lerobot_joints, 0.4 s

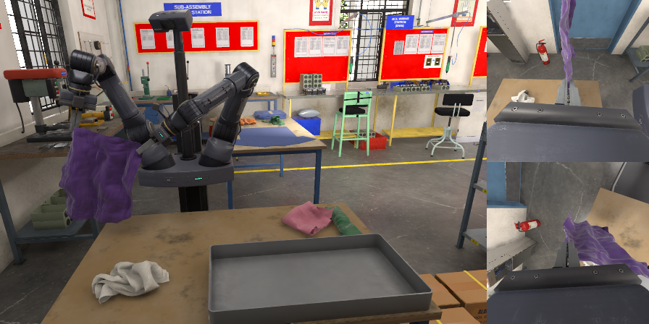R joints 1 14 12 75 140 -94 -16, 460 -332 450, 5 -29 -96, -39 87 -29, 2. L joints -3 36 31 93 21 38 -83, 470 -116 358, 4 -82 -57, -100 1 -9, 2. Torso joints 580. Base. Camera 1581 164 665, -95 7 -32, 9 100 -3
{"right_j1.pos": 1.2, "right_j2.pos": 13.6, "right_j3.pos": 11.7, "right_j4.pos": 75.4, "right_j5.pos": 140.1, "right_j6.pos": -94.2, "right_j7.pos": -15.9, "right_grip.pos": 2, "left_j1.pos": -2.8, "left_j2.pos": 36.5, "left_j3.pos": 30.6, "left_j4.pos": 92.8, "left_j5.pos": 20.9, "left_j6.pos": 38.1, "left_j7.pos": -83.3, "left_grip.pos": 2, "t1.pos": 579.6, "forward.pos": 0.0, "left.pos": 0.0, "turn_left.pos": 0.0}

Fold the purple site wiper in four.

{"right_j1.pos": 1.6, "right_j2.pos": 13.2, "right_j3.pos": 11.8, "right_j4.pos": 75.9, "right_j5.pos": 140.3, "right_j6.pos": -93.6, "right_j7.pos": -17.5, "right_grip.pos": 0, "left_j1.pos": -3.2, "left_j2.pos": 36.4, "left_j3.pos": 30.3, "left_j4.pos": 92.2, "left_j5.pos": 20.4, "left_j6.pos": 39.3, "left_j7.pos": -82.7, "left_grip.pos": 0, "t1.pos": 579.6, "forward.pos": 0.0, "left.pos": 0.1, "turn_left.pos": 0.0}
